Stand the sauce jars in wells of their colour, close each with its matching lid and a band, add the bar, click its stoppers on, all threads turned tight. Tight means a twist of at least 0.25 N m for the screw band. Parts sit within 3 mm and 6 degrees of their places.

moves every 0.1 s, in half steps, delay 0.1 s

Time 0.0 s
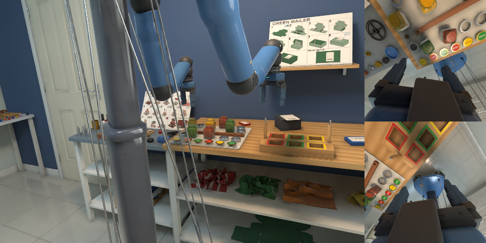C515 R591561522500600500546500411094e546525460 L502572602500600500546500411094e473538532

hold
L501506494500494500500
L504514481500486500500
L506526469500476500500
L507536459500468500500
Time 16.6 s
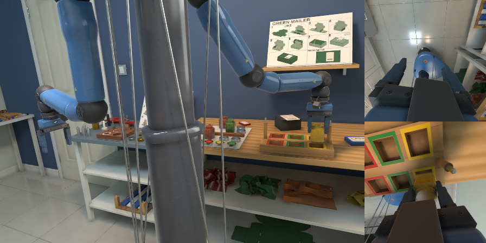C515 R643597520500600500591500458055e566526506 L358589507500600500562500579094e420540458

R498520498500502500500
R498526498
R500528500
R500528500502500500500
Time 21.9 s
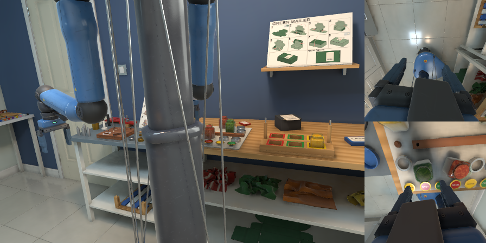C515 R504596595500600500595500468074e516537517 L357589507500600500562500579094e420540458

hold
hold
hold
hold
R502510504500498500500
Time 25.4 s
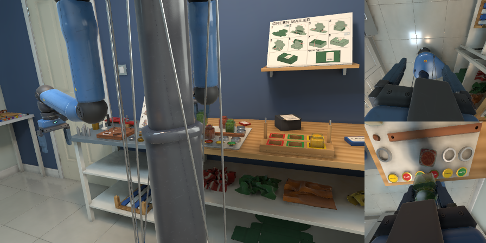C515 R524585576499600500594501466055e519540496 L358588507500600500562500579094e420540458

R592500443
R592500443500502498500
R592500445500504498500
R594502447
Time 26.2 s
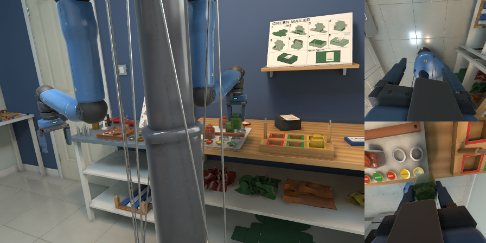C515 R563586553500600500593500462055e514539491 L358589507500600500562500579094e420540458

R600512456500502498500
R600514458500502498500
R600516460498504498500
R600518462
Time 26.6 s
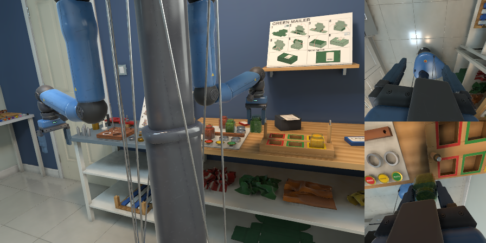C515 R587590542499600500592501460055e522540499 L358589507500600500562500579094e420540458

R602520464500502498500
R600520462
R598518462500502500500
R591516467
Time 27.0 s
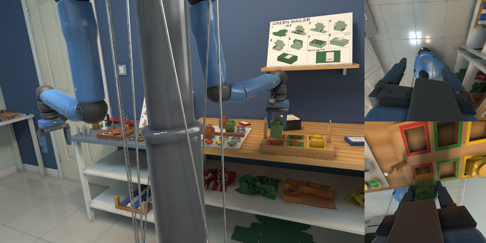C515 R609595534500600500591500459055e537538504 L358589507500600500562500579094e420540458

R568510476500502498500
R543504485
R523502491
R511500495
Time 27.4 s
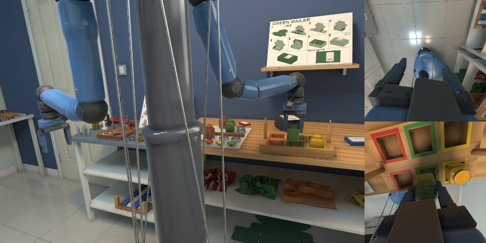C515 R621597529500600500591500458055e545536505 L358588507500600500562500579094e420540458

R506498497
hold
hold
hold
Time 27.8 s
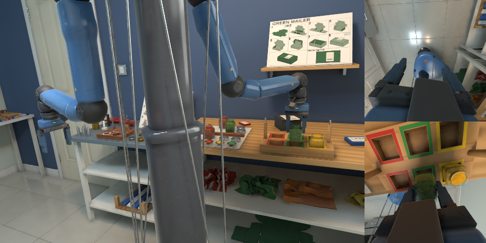C515 R623597529500600500591500458055e546535505 L358589507500600500562500579094e420540458

hold
hold
hold
R500508502
R500520504
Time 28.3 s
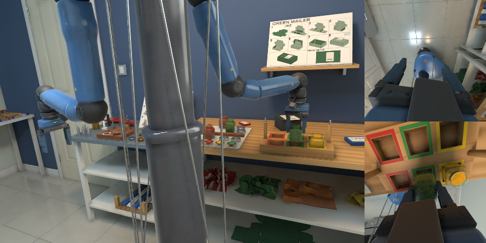C515 R623598529500600500591500458055e546535505 L358589507500600500562500579094e420540458

R502524504
R502524502
R500524500
R498526500
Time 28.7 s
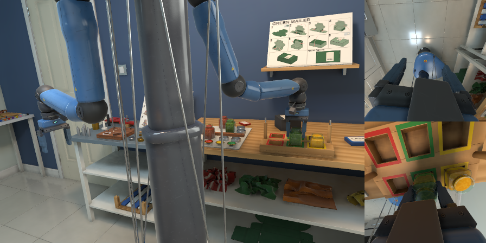C515 R623604529500600500591500458055e547535506 L358588507500600500562500579094e420540458

R500524500
R500520500
R500510500
hold
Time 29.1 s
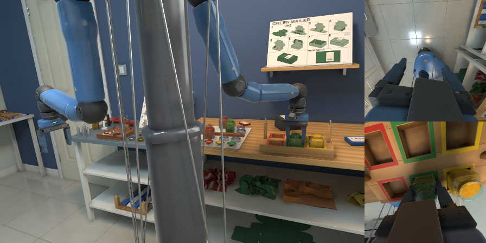C515 R623609529500600500591500458055e548534506 L358589507500600500562500579094e420540458

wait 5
R500500500500500500512
hold
hold
hold
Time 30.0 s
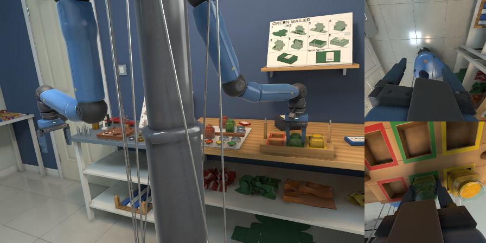C515 R623609529500600500591500458061e548534506 L357589507500600500562500579094e420540458

hold
hold
R500490500
R500472500
R496454500500500500507
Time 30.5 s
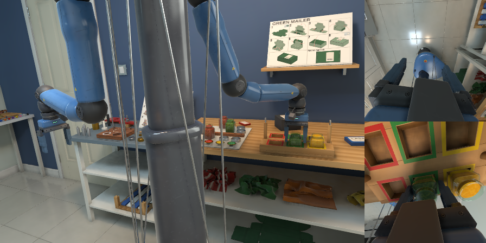C515 R623608530500600500591500458067e548534506 L358589507500600500562500579094e420540458

R489440505
R472438515
R445448531500504500500
R425460543500506502500
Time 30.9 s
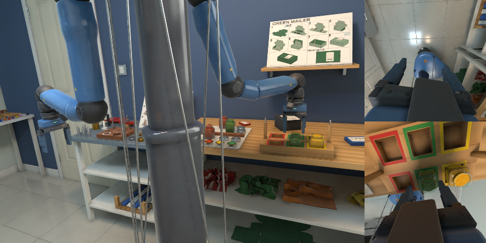C515 R619595532501600500590499457074e541537505 L358588507500600500562500579094e420540458

R411468549500508502500
R406476553500508500500
R406486553500506500500
R406492553500506502500
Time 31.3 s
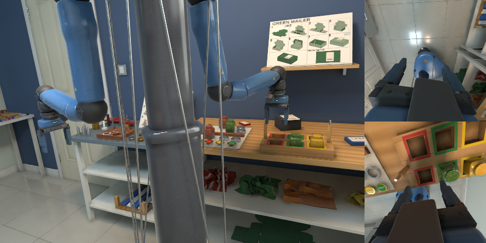C515 R599588543501600500588499452074e529539503 L357589507500600500562500579094e420540458

R404498554500508502500
R404502554500508502500
R404506554500506502500
R404508554500506502500
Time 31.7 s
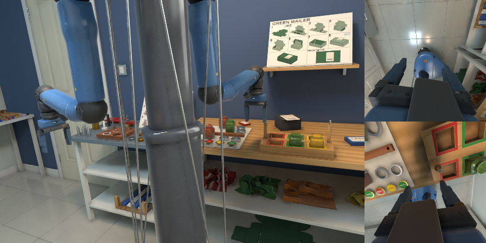C515 R580588553501600499585499448074e522539500 L358589507500600500562500579094e420540458

R404508554502508502500
R404510556502508502500
R404514554500506502500
R404516554500506502500
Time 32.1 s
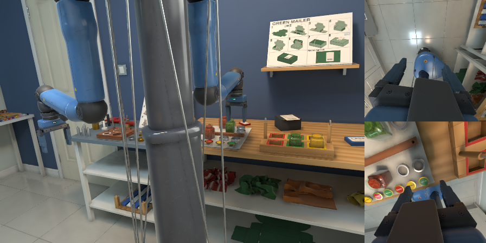C515 R559589565500600500582499443074e519540497 L357589507500600500562500579094e420540458

R404516556500508500500
R406518553500508500500
R408518553502506502500
R417514548502506502500
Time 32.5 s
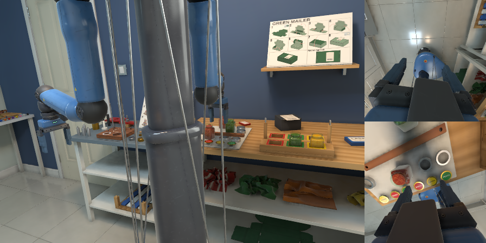C515 R536593578501600499579499439074e520539501 L358589507500600500562500579094e420540458

R438510536
R460508523500504502500
R481504510
hold
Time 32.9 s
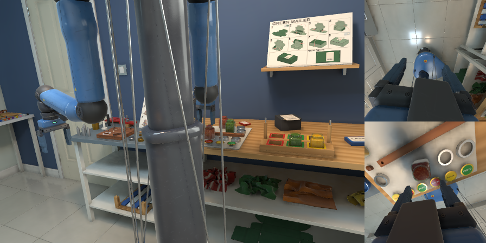C515 R524595585501600499577499436074e520539506 L357589507500600500562500579094e420540458

hold
hold
hold
hold
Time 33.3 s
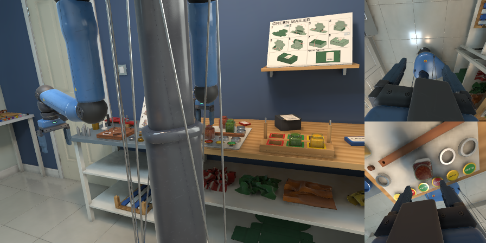C515 R524595585500600500577500436074e520539506 L357589507500600500562500579094e420540458

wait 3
R502500500
hold
R500500500
hold
hold
R504512504
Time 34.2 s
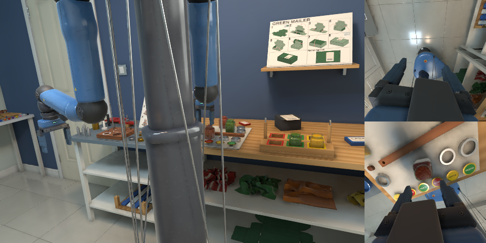C515 R524595585500600500577500436074e520539506 L358589507500600500562500579094e420540458

R509524509
R514534514
R514540518
R514538518
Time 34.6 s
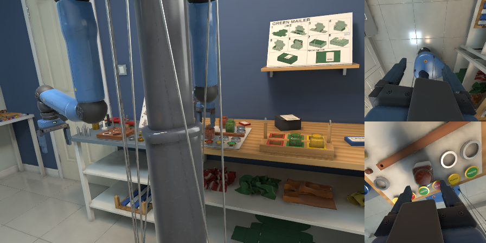C515 R526600587500600499577500436074e520539508 L357589507500600500562500579094e420540458

R512534515
R509528511
R507522509
R504512504
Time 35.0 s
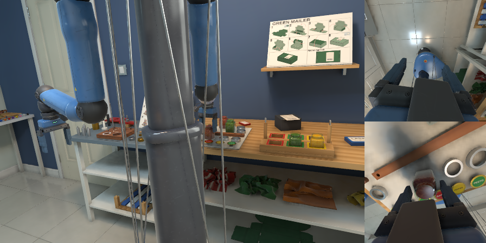C515 R528609591500600499577500436074e521538513 L358589507500600500562500579094e420540458

R502502502
hold
R500498500502500500476
hold
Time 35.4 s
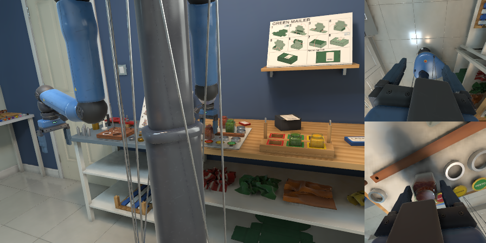C515 R529610591500600500577500436074e521538513 L358589507500600500562500579094e420540458

hold
hold
hold
hold
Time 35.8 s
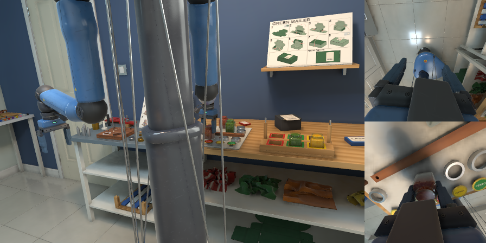C515 R529610591500600500577500436055e521538513 L358589507500600500562500579094e420540458

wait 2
R504480496
R509460489500498500500
R525450469500496500500
R542446447500494500500
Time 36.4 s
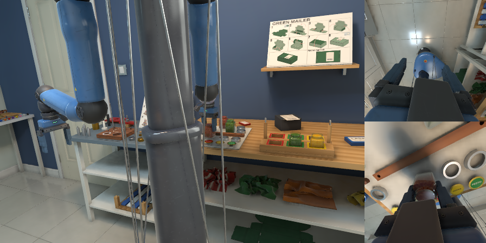C515 R530604589500600501577500437055e521539509 L358589507500600500562500579094e420540458

R554444431500494500500
R560446427498492500500
R562446424498492500500
R562446426500492498500
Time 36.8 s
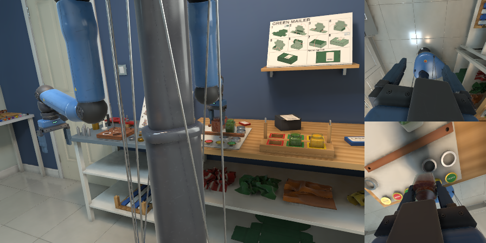C515 R541594576499600500580501440055e520540499 L358589507500600500562500579094e420540458

R560446427500492498500
R560450427498492498500
R555464437498494498500
R551480452500496500500
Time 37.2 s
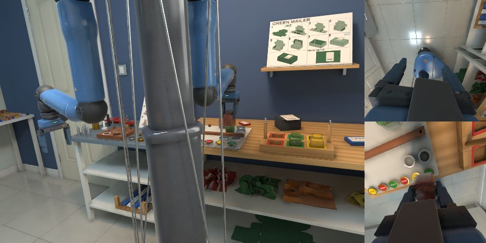C515 R554582560500600500584500446055e516539491 L358589507500600500562500579094e420540458

R554496463500494500500
R561510467
R577524469498494498500
R591536469500492498500
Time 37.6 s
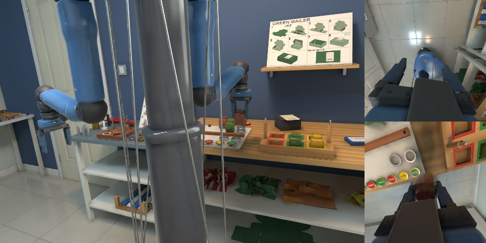C515 R566581551499600501586501449055e515539492 L357589507500600500562500579094e420540458

R597540470500492500500
R597540470500492498500
R595540471500492498500
R589538471500494498500
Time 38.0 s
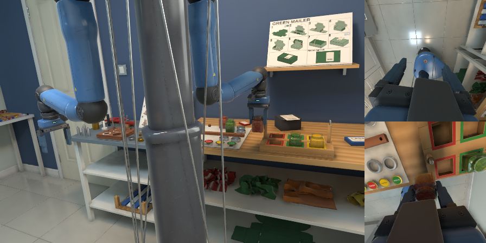C515 R587590544499600500589501454055e522540499 L358589507500600500562500579094e420540458

R566526478500496498500
R541514487500496498500
R522506495
R512502497
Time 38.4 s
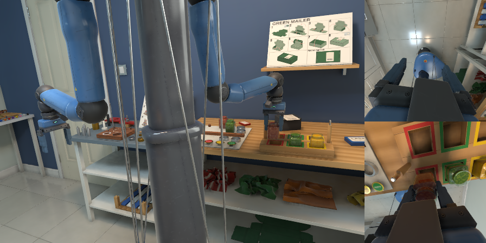C515 R602597539500600500591500458055e530539503 L358588507500600500562500579094e420540458

R506500497
hold
hold
hold
hold
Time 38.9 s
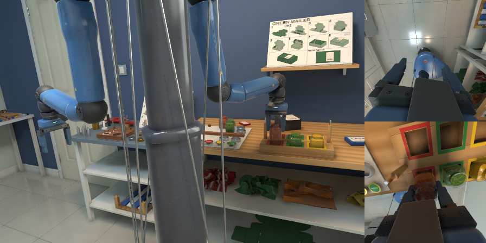C515 R603597539500600500591500458055e531539503 L358589507500600500562500579094e420540458

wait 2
R498508500
R498520500
R498526500
R500526498500502500500
